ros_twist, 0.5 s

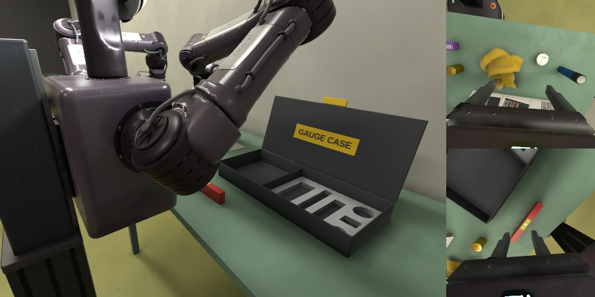R 321 47 968, 0 0 -100, -75 -67 0, 46. L 371 489 1004, 0 0 -100, 0 100 0, 110. Base. Camera -79 -515 1229, 59 73 -36, 78 -63 1

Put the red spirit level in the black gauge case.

right_twist: {linear: {x: -0.036, y: -0.007, z: -0.064}, angular: {x: -0.01, y: -0.01, z: -1.25}}
right_gripper: {position: 0.046}
left_twist: {linear: {x: 0.000, y: 0.000, z: 0.000}, angular: {x: 0.00, y: 0.00, z: 0.00}}
left_gripper: {position: 0.110}
cmd_vel: {linear: {x: 0.000, y: 0.000}, angular: {z: 0.000}}
